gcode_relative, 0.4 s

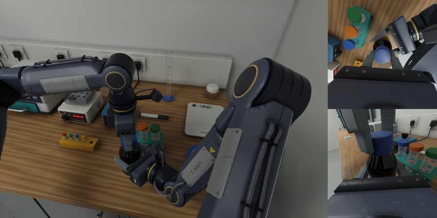R 410 26 84, 52 83 -21, 84 -54 0, 69. L 401 12 160, 0 0 -100, -94 -34 0, 46. Camera 23 -154 599, 77 13 -62, 17 -99 1

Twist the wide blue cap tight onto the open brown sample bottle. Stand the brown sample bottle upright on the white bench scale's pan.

T1 G91 G1 X0.0 Y0.0 Z0.0 A0.0 B0.0 C0.0 S59.3
T2 G91 G1 X0.0 Y0.0 Z0.0 A-0.1 B0.0 C-0.3 S35.7
